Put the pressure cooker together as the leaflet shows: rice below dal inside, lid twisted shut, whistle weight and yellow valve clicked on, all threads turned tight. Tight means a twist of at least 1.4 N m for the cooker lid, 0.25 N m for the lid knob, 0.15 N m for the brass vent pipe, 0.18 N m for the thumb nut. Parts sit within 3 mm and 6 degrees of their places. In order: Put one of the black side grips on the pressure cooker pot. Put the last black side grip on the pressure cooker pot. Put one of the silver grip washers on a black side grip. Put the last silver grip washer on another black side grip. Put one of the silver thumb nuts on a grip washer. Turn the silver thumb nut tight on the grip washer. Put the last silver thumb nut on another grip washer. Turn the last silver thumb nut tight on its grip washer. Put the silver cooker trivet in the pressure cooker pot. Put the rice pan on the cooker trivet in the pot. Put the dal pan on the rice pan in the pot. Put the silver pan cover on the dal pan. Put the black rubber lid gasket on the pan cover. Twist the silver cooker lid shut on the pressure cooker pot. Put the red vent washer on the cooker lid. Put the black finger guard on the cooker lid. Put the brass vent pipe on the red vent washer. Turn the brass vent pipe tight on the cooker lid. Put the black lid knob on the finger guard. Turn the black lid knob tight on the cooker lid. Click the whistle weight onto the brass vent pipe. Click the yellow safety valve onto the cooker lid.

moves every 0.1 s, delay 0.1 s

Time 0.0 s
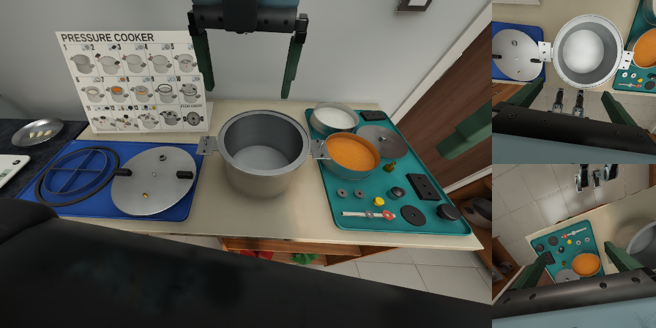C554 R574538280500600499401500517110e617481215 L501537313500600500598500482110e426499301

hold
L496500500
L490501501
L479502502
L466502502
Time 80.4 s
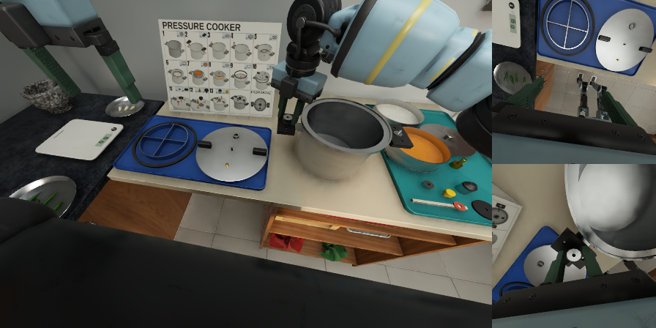C554 R530575344499600500581500441033e583529288 L439542317500600500598500482110e376517282

R500500500500442499500
R500500500500442500500
R500500500500441500500
R500500500501442500500
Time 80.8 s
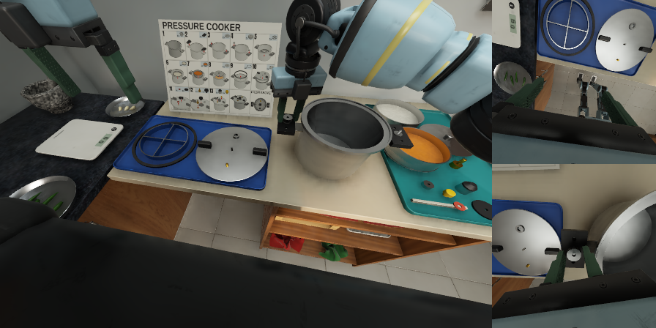C554 R530575344500600499597500522033e582530289 L439542317500600500598500482110e376517282

R500500500501442499500
R500500500500442499500
R500500500500442499500
R500500500500441499500
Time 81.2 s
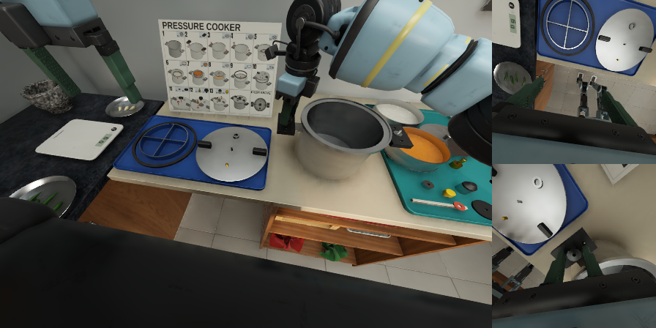C554 R530575344500600500547500588033e582531289 L439542317500600500598500482110e376517282

R500500500500442499500
R500500500500442500500
R500500500500442500500
R500500500500442499500
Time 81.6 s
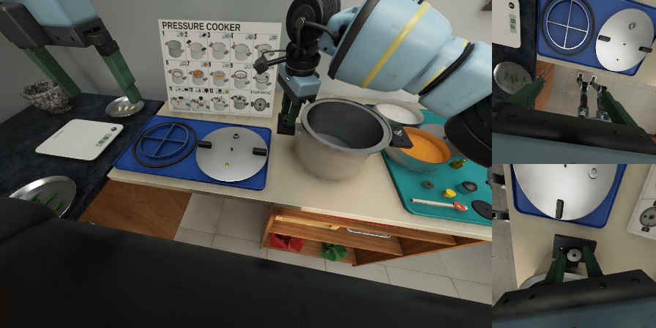C554 R530575344500600500464500593033e582532289 L439542317500600500598500482110e376517282

R499500500500446499467
R500500500500465500500
R500500500500487500500
hold
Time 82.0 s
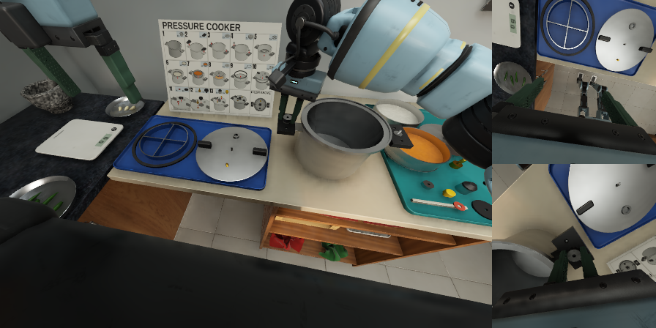C554 R530575344500600500411500546023e582533289 L439542317500600500598500482110e376517282

R500500500500504500500
R500500500500524500500
R500500500500545500500
R500500500500556501500e500496500
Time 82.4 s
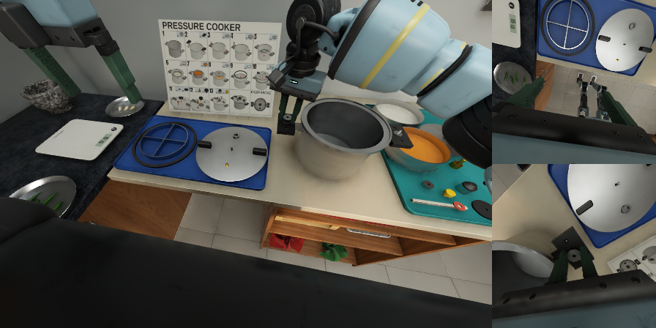C554 R530575344500600500418500557023e582533289 L439542317500600500598500482110e376517282

R500500500500558501500
R501501500500558501500
R501501500500558501500
R501501500500558501500
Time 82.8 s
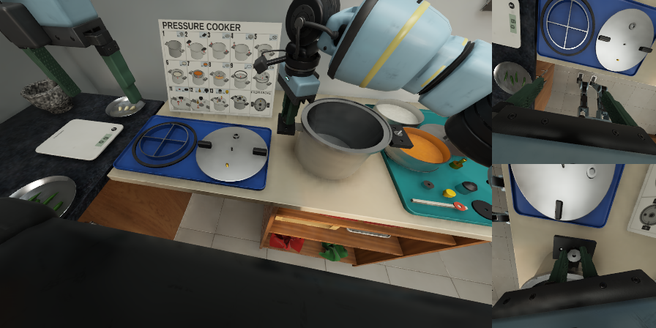C554 R530575344500600500487500599023e582532289 L439542317500600500598500482110e376517282

R501501500500559501500
R501501499500558501500
R501501499500558501500e502496499
R500501499500558501500
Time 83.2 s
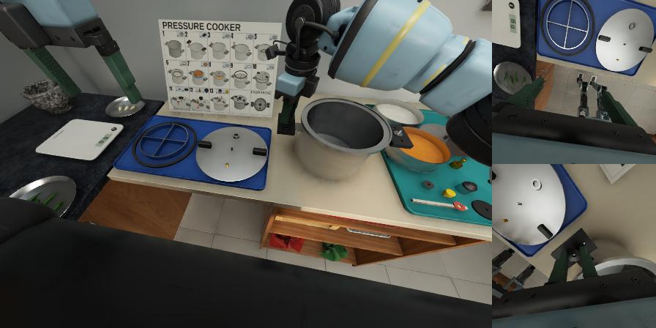C554 R530575344500600500567500574023e582531289 L439542317500600500598500482110e376517282

R500501499499558501500
R500501499499558501500
R500501499500558501500
R500501499500558501500
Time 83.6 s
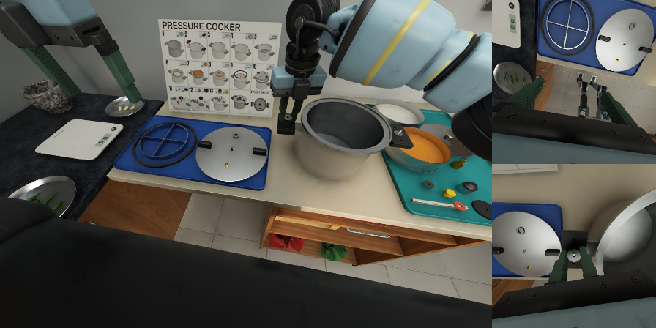C554 R530575344500600500600500498023e582529289 L439542316500600500598500482110e376517282

R500501499500558502500
R499501499500558502500
R499501499500558501500e501494498
R499501499500558501500
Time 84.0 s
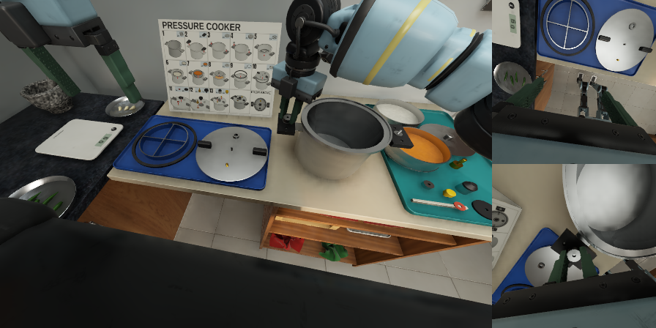C554 R530575344500600500564500423023e582529289 L439542317500600500598500482110e376517282

R499501499500558501500
R499501499500558501500
R499501499500554501500
R499501500501534501500
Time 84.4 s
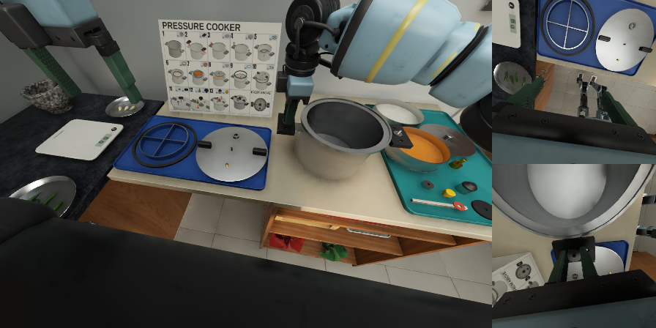C554 R530575344501600499484500401023e582527288 L439542317500600500598500482110e376517282

R499501500501513501500
hold
hold
R499501500500499500510
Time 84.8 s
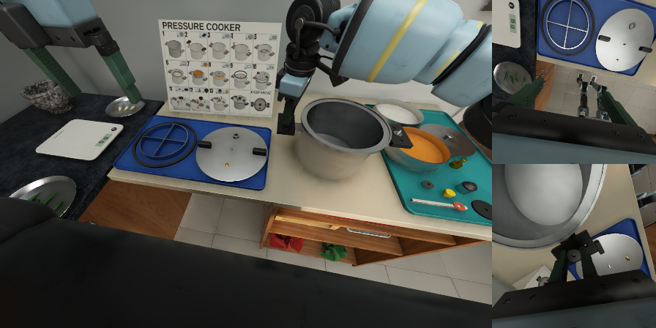C554 R530575344500600500454500411023e582526288 L439542317500600500598500482110e376517282

hold
hold
hold
R501500500500496501500
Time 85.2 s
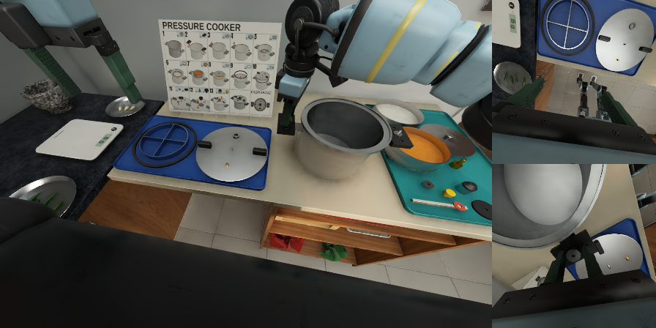C554 R530576344500600500455500411033e582526288 L439542317500600500598500482110e376517282

R500500500500476500500
R500500500500455500500
R499500500500445500500
R500500500500444499500
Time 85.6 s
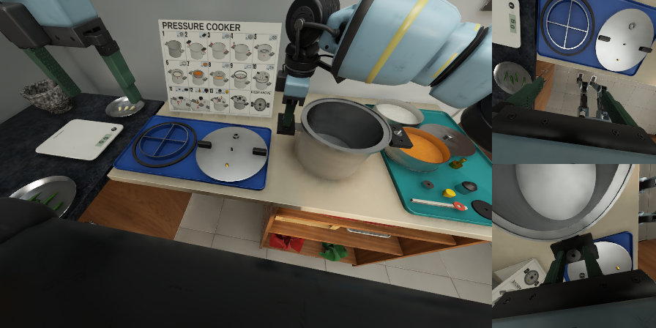C554 R530575344500600500487500401033e582527288 L439542317500600500598500482110e376517282

R500500500501443499500
R500500500501442500500
R501500500500442500500
R500500500500443499500
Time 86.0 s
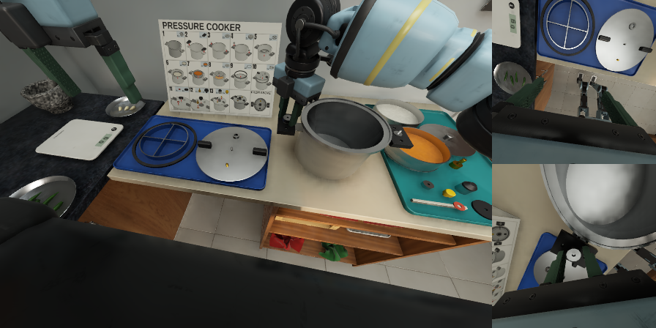C554 R530576344500600500565500424033e583529288 L439542317500600500598500482110e376517282

R499500500500443499500
R500500500500442499500
R500500501500442499500
R500500501500443500500
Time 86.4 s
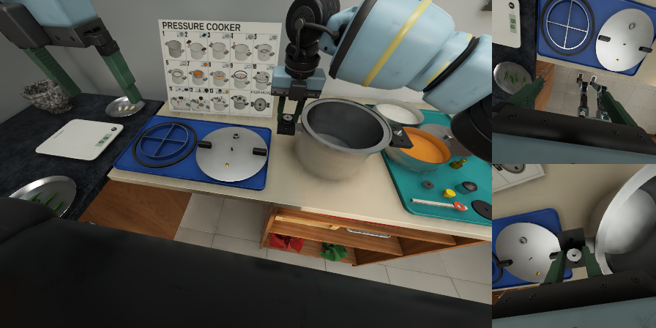C554 R530576344500600500600500499033e582530289 L439542317500600500598500482110e376517282

R500500500500443500500
R501500500500443500500
R500500500500443499500
R500500500501443499500
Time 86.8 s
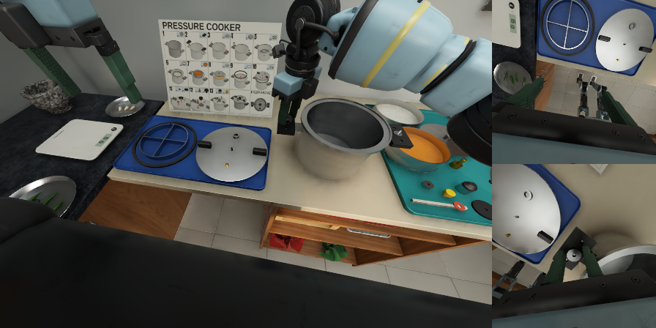C554 R530575344500600500567501574033e582531289 L439542317500600500598500482110e376517282

R500500500500443500500
R500500500500442500500
R500500500500442499500
R500500500500442499500
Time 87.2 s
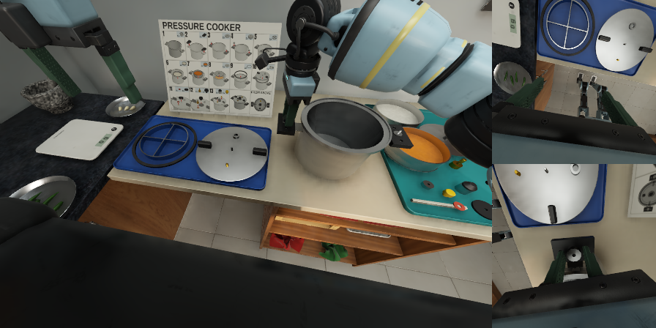C554 R530576344500600500490500599033e582532289 L439542317500600500598500482110e376517282

R500500500500443500500
R500500500500443500500
R500500500500443499500
R499500500500442499500
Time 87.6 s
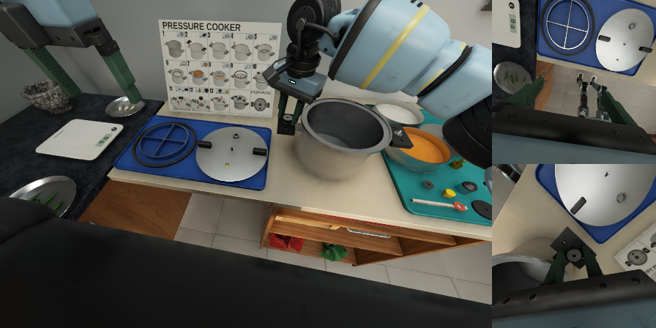C554 R530576344500600500419500558033e582533289 L439542317500600500598500482110e376517282

R500500500500443499500
R500500500500447500467
R500500500500466500500
hold
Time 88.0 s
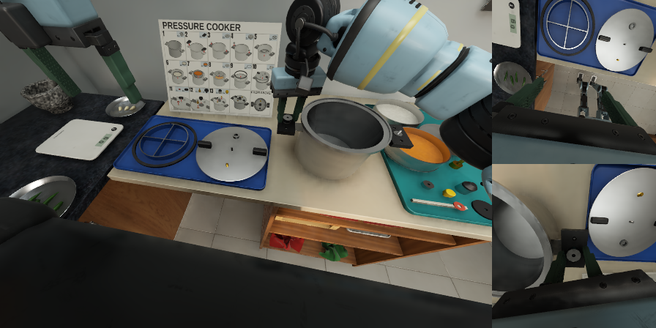C554 R530575344500600500402500479026e582534289 L439542317500600500598500482110e376517282

R500500500500498500500
hold
hold
R500500500500523500504
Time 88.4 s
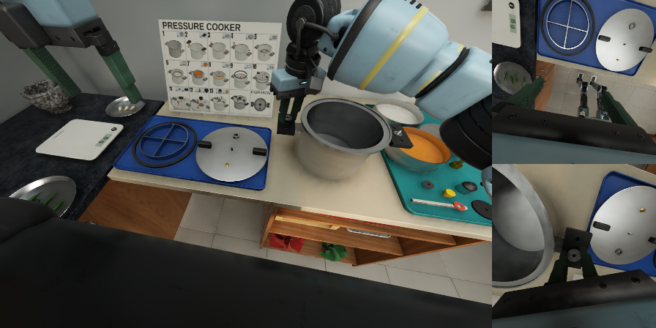C554 R530575344500600500405499468023e582534289 L439542317500600500598500482110e376517282

R500500500500546500500
R500500500500555500500e502496498
R500500500500555501500
R500500500500555501500
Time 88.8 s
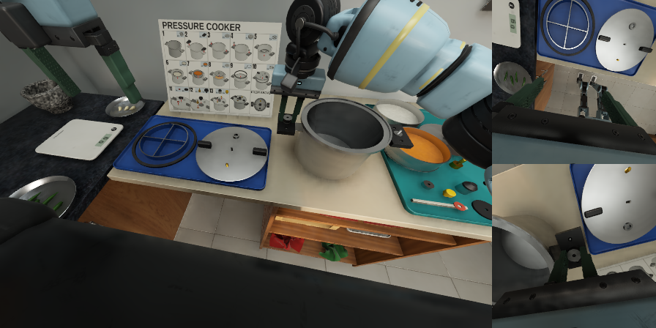C554 R530575344500600500405500531023e582533289 L439542316500600500598500482110e376517282

R500501500500556501500
R500501500500556501500
R500501500500556501500
R500501500500556501500
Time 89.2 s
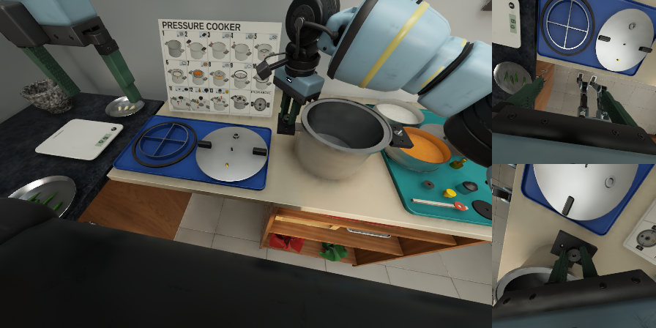C554 R530575344500600499458501591023e582532289 L439541316500600500598500482110e376517282

R500501500501556501500
R500501500501555501500
R500501500500555501500
R500501500500556501500e501496499
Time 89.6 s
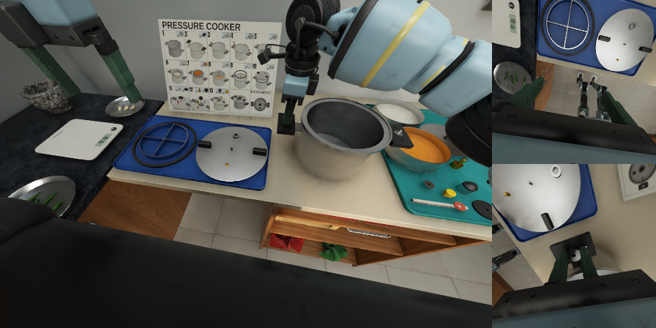C554 R530575344500600500537500593023e582532289 L439542316500600500598500482110e376517282

R500501500500556501500
R500501500500556501500
R500501500500555501500
R500501500500555501500
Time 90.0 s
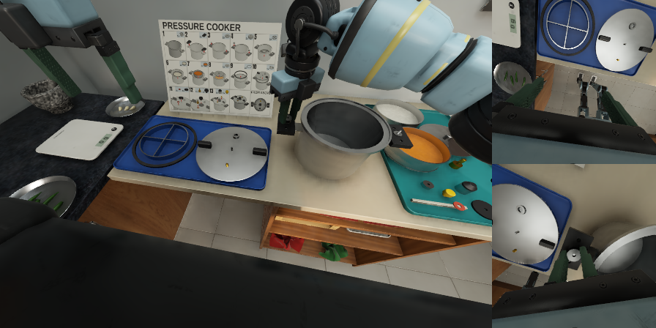C554 R530576344500600500594500535023e582530289 L439542317500600500598500482110e376517282

R500501499500555501500
R500501499500556501500
R500501499500556501500
R500501500500556501500
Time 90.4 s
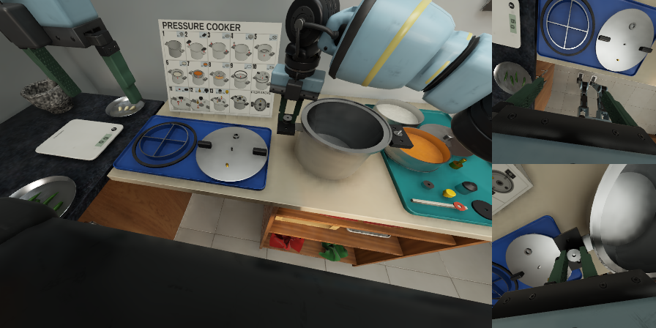C554 R530576344500600500590500456023e582530289 L439542317500600500598500482110e376517282

R500501500500553501500e500494499
R500501500500534501500
R500501500500514500504
hold
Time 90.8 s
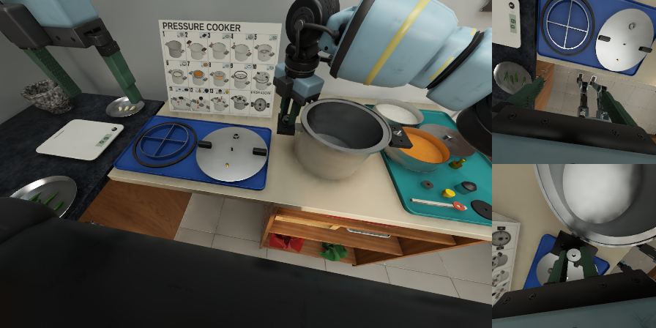C554 R530576344500600500550500414024e582528289 L439542317500600500598500482110e376517282

hold
hold
hold
R500501500500501500510
R500501500500500500509
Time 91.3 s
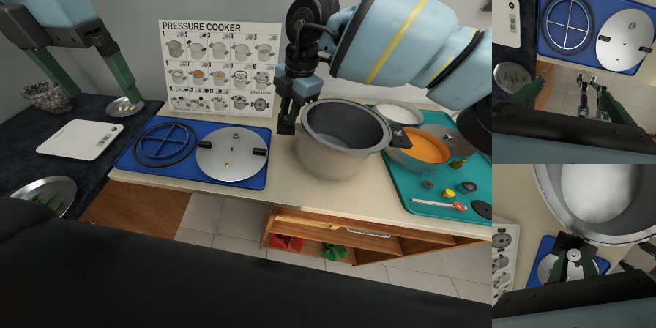C554 R530576344500600500549500413024e582528289 L439542317500600500598500482110e376517282

hold
R500499500
hold
hold
R500494500
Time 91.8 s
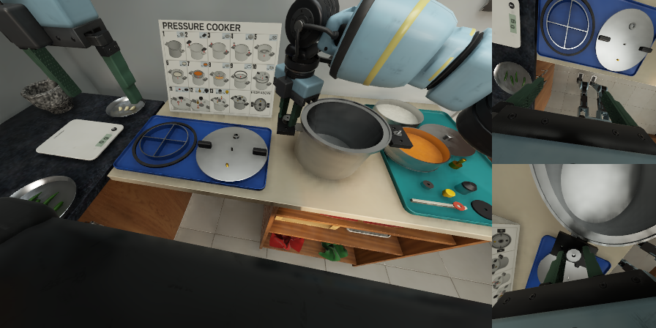C554 R530576344500600500549500413033e582528289 L439542317500600500598500482110e376517282

R501487500
R503479497500495500500
R508476492500489500500
R516482485500478500500
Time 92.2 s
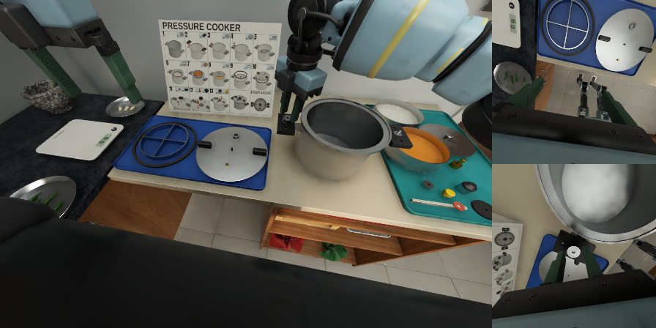C554 R530571344500600500551500414033e582526288 L439542317500600500598500482110e376517282

R523491479500468500500
R527497475500462500500
R528499474500460500500
R528500473500459499500
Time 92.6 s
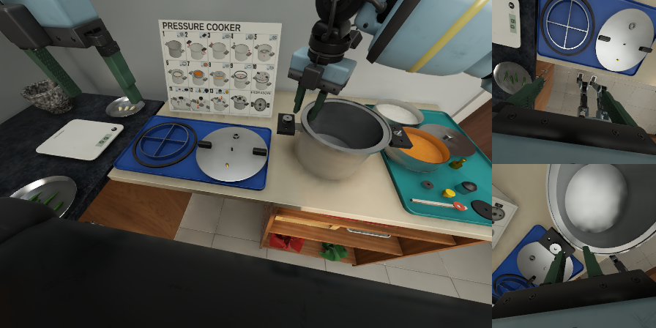C554 R539566336500600500582500443033e594524283 L439542317500600500598500482110e376517282

R529500473499459499500
R527500475499460499500
R524500477500464500500
R518500483500474500500
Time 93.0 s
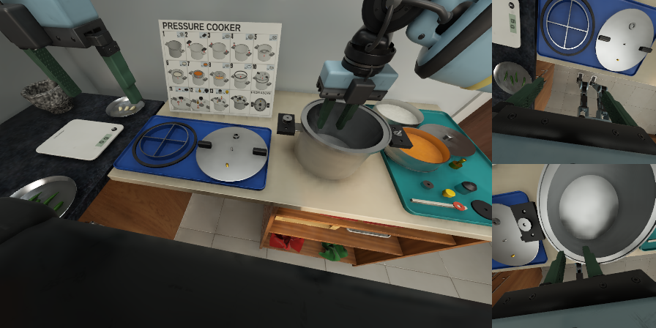C554 R551566325500600500600500500033e608527276 L439542317500600500598500482110e376517282

R512500490499484500500
R505500495499492500500
hold
hold
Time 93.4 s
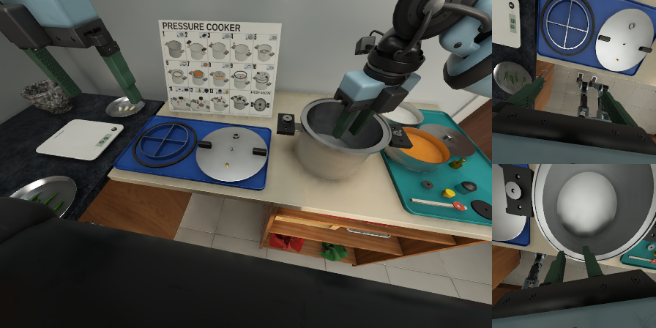C554 R557566319499600500596501527033e614528271 L439542317500600500598500482110e376517282

hold
B501499500
B503495500
B505489500
B508482500
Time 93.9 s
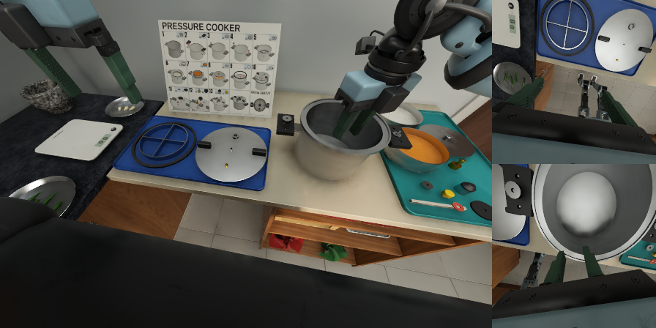C554 R557565319500600500596500527033e615528271 L439542317500600500598500482110e376517282

R502501501500500500500 B511476501
R502501501 B513472501
B515469501
B516467501
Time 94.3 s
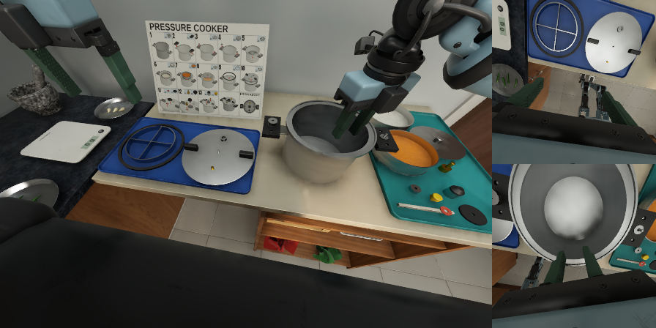C554 R557566319500600500596500527033e613528271 L439542317500600500598500482110e374517282

B517465501
B517464501
B516464501
B515466501
